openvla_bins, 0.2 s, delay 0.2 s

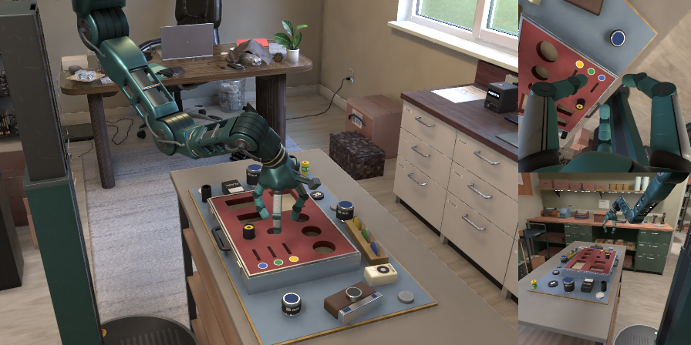R 46 107 1238, 1 89 45, -92 19 -35, 60, tips 0 -38 153, 34 19 152, -33 19 153. Base. Camera 885, -1 -89 -45

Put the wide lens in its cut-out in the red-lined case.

136 127 107 128 135 131 104 128 128 128 128 128 128 128 128 128 128 128 128
